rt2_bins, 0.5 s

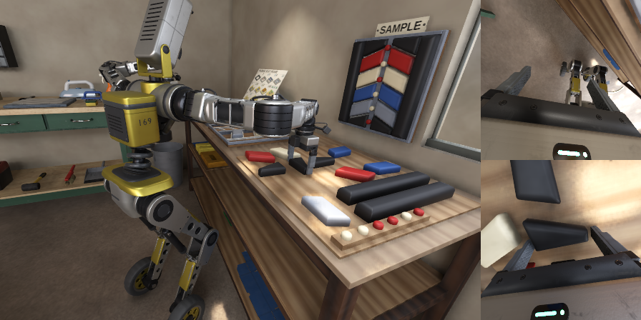R 297 -486 30, 0 0 -100, -50 -87 0, 110. L 302 296 158, 0 0 -100, 0 -100 0, 110. Base. Camera -452 -774 364, 73 56 -39, 61 -79 3

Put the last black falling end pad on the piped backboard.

0 128 128 128 128 128 128 117 128 128 128 128 128 128 0 128 128 128
